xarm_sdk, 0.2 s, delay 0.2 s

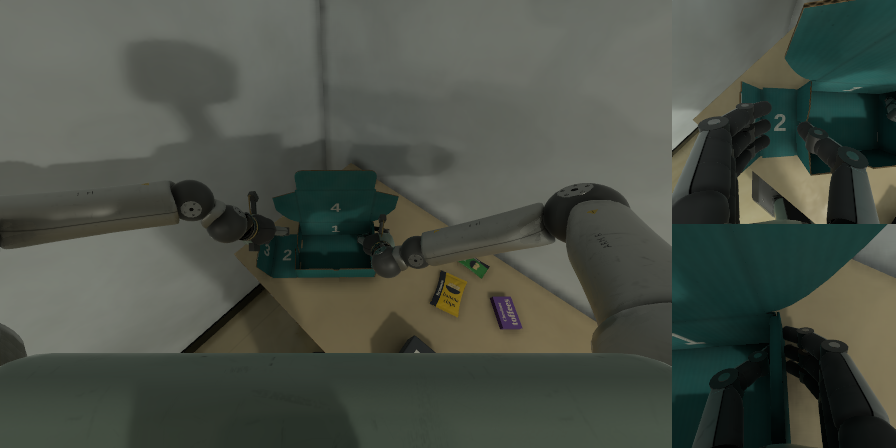R 550 -124 43, 72 1 -69, 1 -100 -1, 4, tips 0 -15 145, 23 6 147, 0 6 146, -23 6 146. L 502 181 140, 43 -16 -89, -5 -99 16, 30, tips 0 25 145, 23 -23 147, 0 -23 147, -23 -24 147. Base. Head 0 57. Camera 125 0 775, 54 0 -84, 0 -100 0
right.set_servo_cartesian([550.4, -123.6, 42.8, -179.5, -46.1, -0.1])
right.set_gripper_position(25)
right.move_thumb(0.0, -15.4, 144.7)
right.move_index(23.0, 5.8, 146.7)
right.move_middle(0.0, 6.0, 146.3)
right.move_ring(-23.0, 6.4, 145.8)
left.set_servo_cartesian([501.9, 180.7, 140.1, 169.9, -25.8, 1.3])
left.set_gripper_position(205)
left.move_thumb(0.0, 24.9, 144.9)
left.move_index(23.0, -23.1, 146.7)
left.move_middle(0.0, -23.2, 146.9)
left.move_ring(-23.0, -23.7, 146.8)
base.move(0.0, 0.0, 0.0)
head.move(0.0, 57.0)

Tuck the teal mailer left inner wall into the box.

right.set_servo_cartesian([549.5, -122.6, 38.7, -179.6, -46.0, 0.2])
right.set_gripper_position(0)
right.move_thumb(0.0, 6.7, 134.1)
right.move_index(23.0, -6.9, 140.9)
right.move_middle(0.0, -5.6, 140.9)
right.move_ring(-23.0, -3.7, 141.2)
left.set_servo_cartesian([480.4, 249.0, 115.6, 162.8, -12.9, 0.8])
left.set_gripper_position(212)
left.move_thumb(0.0, 25.3, 144.9)
left.move_index(23.0, -23.3, 146.5)
left.move_middle(0.0, -23.9, 146.9)
left.move_ring(-23.0, -24.4, 146.8)
base.move(0.0, -0.1, 0.0)
